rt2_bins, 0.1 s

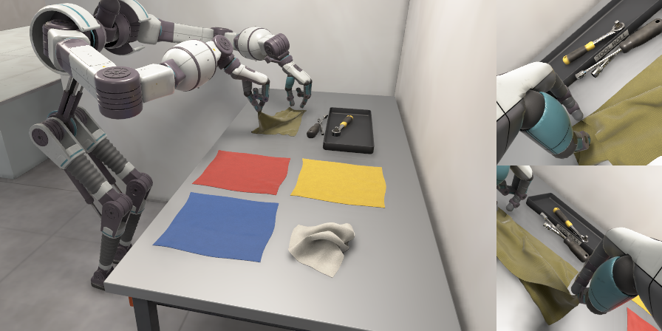R 728 -39 966, 13 3 -99, 97 18 13, 0, tips 12 56 149, 27 61 153, 9 56 79. L 837 227 909, -3 0 -100, -98 18 3, 11, tips 21 -36 153, 23 -80 155, 8 -55 93. Base. Camera 1040 -1446 1435, -22 87 -44, 97 24 0

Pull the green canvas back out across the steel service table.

0 128 128 128 128 128 128 255 128 128 128 128 128 128 128 128 128 126 129 132 127 127 128 226 128 129 128 128 128 128 128 128 128 128 128 128
